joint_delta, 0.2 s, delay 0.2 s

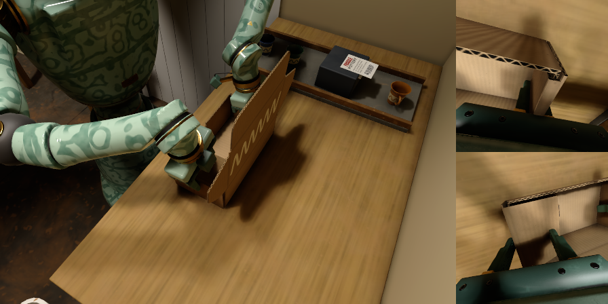R joints 85 26 -69 76 119 -109 69, 588 -110 80, -1 27 -96, -23 94 26, 64. L joints 112 24 -121 97 104 -72 107, 547 127 19, 22 5 -97, -21 98 0, 9. Torso joints 266. Base. Camera 882 -354 669, -40 44 -81, 74 67 0

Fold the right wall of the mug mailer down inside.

R473487447560304549549474 L495498494503475509516491 B500500500
